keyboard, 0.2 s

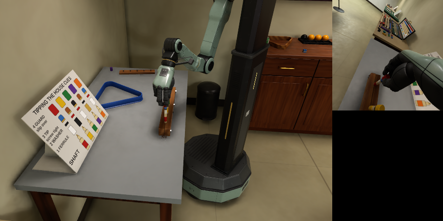R 4 604 982, 0 100 0, -39 0 -92, 9, tips 19 42 148, 31 70 150, 8 71 149, -14 52 67. Base. Camera 767, 0 55 83, 100 -1 0

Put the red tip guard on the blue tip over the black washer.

> f5 x9
